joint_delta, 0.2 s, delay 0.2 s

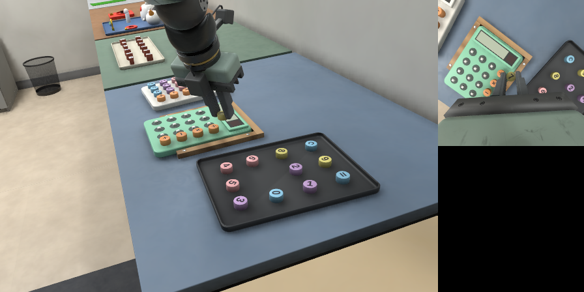R joints -54 53 -5 77 0 29 11, 489 541 71, 27 23 -94, 67 -74 0, 19. Torso joints 518. Camera 312 -73 369, 22 83 -51, 95 -31 -10

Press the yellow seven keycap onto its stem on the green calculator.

R454610497288494601531481
